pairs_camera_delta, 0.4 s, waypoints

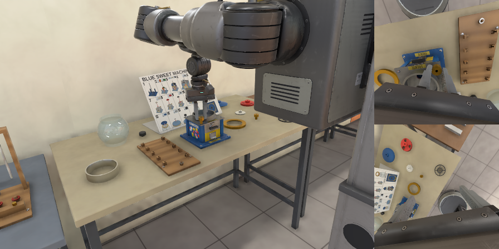R 480 -352 1092, 3 83 55, 96 12 -23, 110. L 57 -35 1040, 6 93 37, -98 12 -14, 24. Base. Camera 497, -7 -92 -37

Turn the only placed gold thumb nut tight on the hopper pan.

R: position x=+0 y=+0 z=+0 | L: position x=+0 y=+0 z=+0 rotation rx=+3.0 ry=+42.6 rz=+17.2 grip=-23 | base forward=+0 left=+0 turn_left=+0.0
